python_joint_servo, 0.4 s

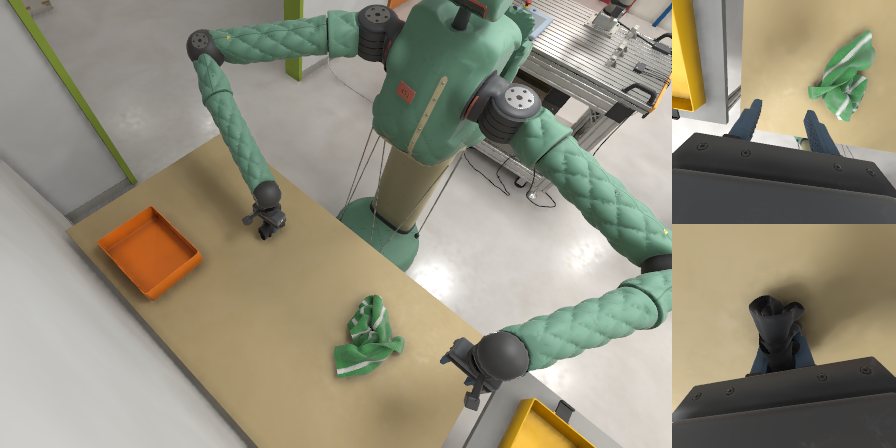R joints 81 46 -111 115 71 -69 68, 631 -171 817, 0 0 -100, 11 -99 0, 22. L joints 80 78 -80 109 -92 90 -149, 676 544 1071, 0 -1 -100, 0 -100 1, 60. Torso joints 750. Base. Camera 1015 335 1924, -44 -27 -86, -66 74 10
right.servo_j([1.411, 0.801, -1.930, 2.015, 1.241, -1.201, 1.188])
right.gripper.move(0.022)
left.servo_j([1.402, 1.362, -1.405, 1.897, -1.603, 1.576, -2.606])
left.gripper.move(0.060)
torso.move(0.750)
base.move(0.000, 0.000, 0.000)

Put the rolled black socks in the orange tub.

right.servo_j([1.426, 0.809, -1.919, 2.019, 1.263, -1.216, 1.174])
right.gripper.move(0.010)
